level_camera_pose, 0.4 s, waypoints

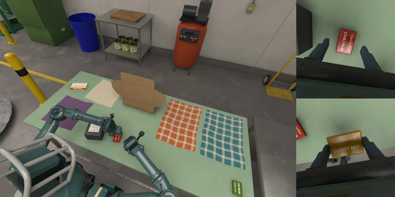R -55 916 390, 8 97 24, 93 1 -36, 79. L -215 962 535, 3 96 26, 99 1 -16, 78. Base. Camera 1857, 2 74 68, 100 -2 0
R486729347508597524593501464079 L446740384503596526599501484078 B500500500

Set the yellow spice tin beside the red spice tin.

R493723347509597524593500464069 L447754383504596526599501484078
